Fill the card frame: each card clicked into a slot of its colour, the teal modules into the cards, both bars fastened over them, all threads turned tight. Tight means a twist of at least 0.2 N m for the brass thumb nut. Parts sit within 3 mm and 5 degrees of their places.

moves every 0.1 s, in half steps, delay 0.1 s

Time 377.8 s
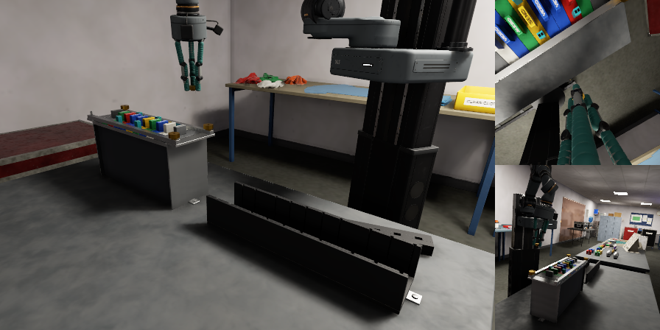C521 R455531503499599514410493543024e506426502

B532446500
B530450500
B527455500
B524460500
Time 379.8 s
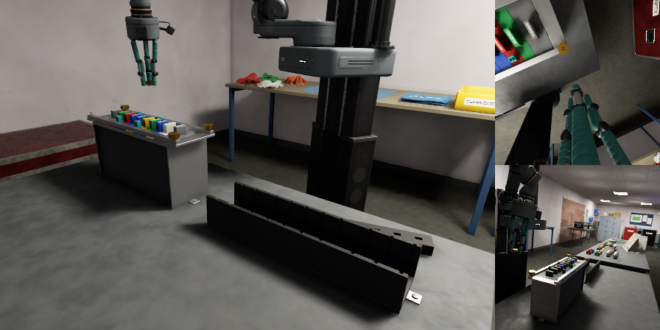C521 R415531524497599513403494523024e466428528

R468500462499462502500
R469500463499462502500
R468500464499464502500
R467500464500464500500
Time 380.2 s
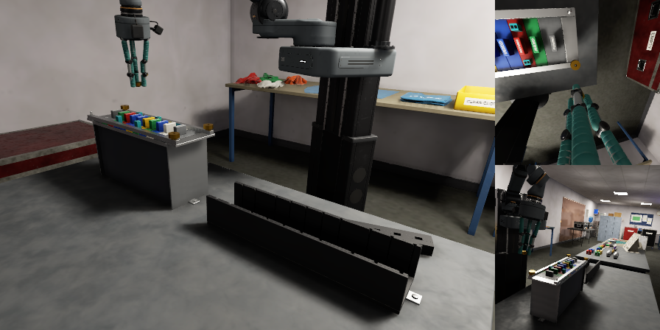C521 R409531517493599512400494498024e464431524

R467500464500464500500
R468500462499462502500
R468500462499462502500
R468500462499464502500
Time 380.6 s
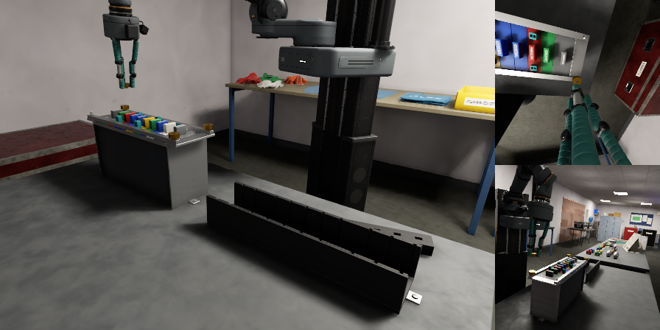C521 R402531508490599509405493470024e461435520

R467500464499464502500
R467500464499462502500
R468500462500462500500
R468500462500464500500
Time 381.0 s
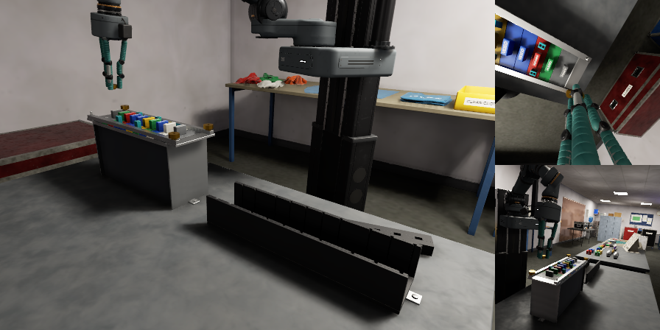C521 R394531499488599506419494441024e456442514

R468500462499464502500
R470500465499464502500
R474500472499464502500
R477502478501468503500
